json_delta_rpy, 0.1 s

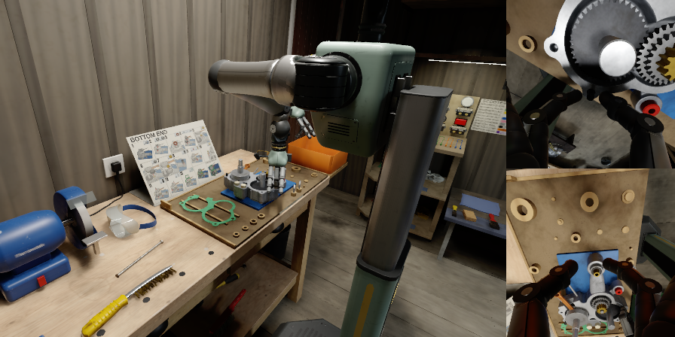R 450 -369 233, -1 0 -100, -100 0 1, 30, tips 0 -25 145, 23 102 129, 0 23 146, -23 103 129. L 345 -74 107, -4 4 -100, 49 -87 -6, 20, tips 0 20 145, 23 -98 133, 0 -18 146, -23 -100 131. Base. Camera -198 833 632, 54 -74 -40, -80 -60 4

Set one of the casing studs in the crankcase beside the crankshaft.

{"left": {"position": {"x": 0.0, "y": 0.0, "z": 6.0}, "grip": 0.17}}
